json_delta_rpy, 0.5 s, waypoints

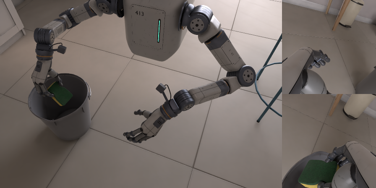R 381 -307 361, -7 20 -98, 99 -13 -9, 43, tips 15 14 125, 21 71 126, 4 73 126, -13 67 122, -28 67 109. L 394 56 334, -5 -81 -58, -99 -3 13, 83, tips 15 3 124, 21 -96 125, 4 -96 125, -12 -97 122, -28 -97 106. Camera 796 272 1079, -58 -25 -78, -39 92 -1

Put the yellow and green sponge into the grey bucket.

{"right": {"position": {"x": -2.2, "y": -27.3, "z": -6.7}, "rotation": {"roll": -0.5, "pitch": -0.2, "yaw": -0.5}, "grip": 0.29, "thumb": {"thumb_x": -0.5, "thumb_y": 7.4, "thumb_z": 0.2}, "index": {"index_x": -0.1, "index_y": -2.8, "index_z": -0.4}, "middle": {"middle_x": 0.2, "middle_y": -1.5, "middle_z": -0.9}, "ring": {"ring_x": 0.6, "ring_y": -1.6, "ring_z": -1.2}, "little": {"little_x": 0.1, "little_y": 0.2, "little_z": 0.0}}, "left": {"position": {"x": 0.0, "y": -0.2, "z": -0.2}, "rotation": {"roll": 0.1, "pitch": 0.0, "yaw": 0.0}, "thumb": {"thumb_x": 0.0, "thumb_y": -0.3, "thumb_z": 0.0}, "index": {"index_x": -0.7, "index_y": -0.4, "index_z": 0.1}, "middle": {"middle_x": 0.0, "middle_y": -0.2, "middle_z": 0.0}, "ring": {"ring_x": -0.1, "ring_y": -0.2, "ring_z": 0.0}, "little": {"little_x": 0.1, "little_y": -0.1, "little_z": 0.0}}}
